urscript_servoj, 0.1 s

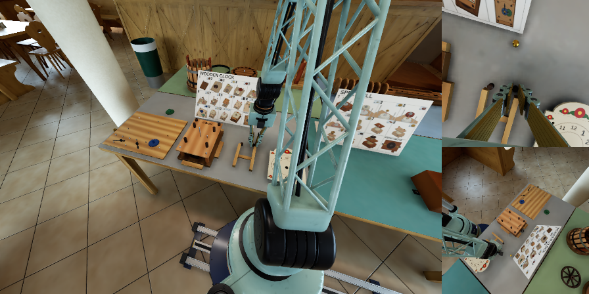R joints 34 31 139 -1 11 6, 445 -281 20, 0 0 -100, -63 -78 0, 16. Torso joints 36. Base. Head -30 50. Camera 46 172 671, 55 -32 -77, -50 -87 0
servoj([0.5922, 0.5328, 2.4188, -0.0254, 0.1908, 0.1079])
rq_move(232)
set_torso([0.036])
set_base([0.000, 0.000, 0.0000])
set_head([-0.5198, 0.8807])

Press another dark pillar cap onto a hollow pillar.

servoj([0.5926, 0.5327, 2.4187, -0.0223, 0.1910, 0.1045])
rq_move(243)
set_base([0.000, 0.000, 0.0001])
